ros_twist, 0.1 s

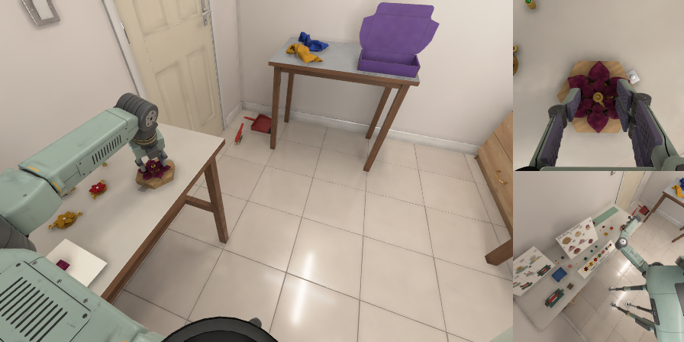R 875 65 58, 36 12 -92, 30 -96 0, 50. Base. Camera 231 -32 568, 66 -28 -70, -39 -92 0

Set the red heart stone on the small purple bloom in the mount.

twist: {linear: {x: -0.004, y: 0.001, z: 0.039}, angular: {x: 0.00, y: 0.00, z: 0.04}}
gripper: {position: 0.057}
cmd_vel: {linear: {x: 0.000, y: 0.000}, angular: {z: 0.00}}
